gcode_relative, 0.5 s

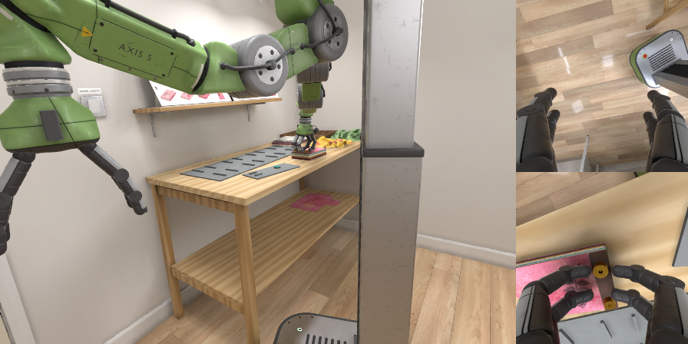R 198 -680 41, 9 -6 -99, 60 80 0, 25, tips 19 -21 131, 18 21 130, -18 20 130, -18 -20 130. L 291 509 195, 0 0 -100, -56 -83 0, 126, tips 18 74 147, 18 -74 147, -18 -74 147, -18 74 147. Base. Camera -43 743 324, 32 -91 -25, -95 -31 -7

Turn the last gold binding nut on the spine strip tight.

T1 G91 G1 X1.7 Y18.2 Z-0.9 A0.1 B-0.2 C58.2 S25.3
